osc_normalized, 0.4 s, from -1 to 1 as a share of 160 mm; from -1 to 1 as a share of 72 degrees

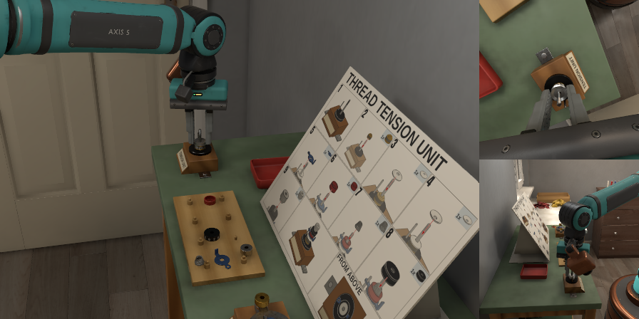R 508 503 61, 0 0 -100, -100 -4 0, 24. Camera 664 -533 616, -6 86 -50, 100 8 2

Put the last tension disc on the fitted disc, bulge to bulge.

[0.002, -0.003, 0.000, 0.000, 0.001, 0.009, 0.29]
